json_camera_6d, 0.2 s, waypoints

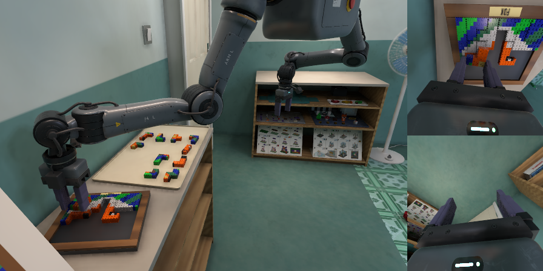R 430 -134 1391, 2 91 41, -72 30 -62, 94. L -329 174 651, 3 91 41, 99 2 -13, 40. Base. Camera 481, -2 -91 -40
{"right": {"position": [0.430, -0.134, 1.391], "rotation": [0.690, 0.278, -0.668, -0.723, 0.296, -0.624], "gripper": 0.094}, "left": {"position": [-0.329, 0.174, 0.651], "rotation": [0.124, -0.413, 0.902, 0.992, 0.025, -0.125], "gripper": 0.040}, "base": [0.000, 0.000, 0.000]}

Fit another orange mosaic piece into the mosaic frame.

{"right": {"position": [0.430, -0.134, 1.390], "rotation": [0.690, 0.278, -0.669, -0.724, 0.296, -0.623], "gripper": 0.094}, "left": {"position": [-0.343, 0.191, 0.623], "rotation": [-0.015, -0.402, 0.915, 1.000, -0.030, 0.003], "gripper": 0.029}, "base": [0.000, 0.000, 0.000]}
